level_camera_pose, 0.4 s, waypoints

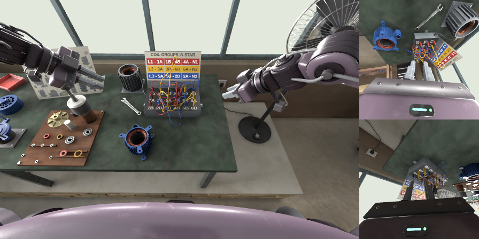R 176 383 388, -41 78 47, -66 11 -74, 23. L -270 338 391, 61 75 26, -7 -28 96, 20. Base. Head 2 55. Camera 589, 0 82 58, 100 0 0
R544596347459578547434511426023 L433585348561575526493472596020 B500500500 E500500

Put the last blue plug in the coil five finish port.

R567588344445576535472523407023
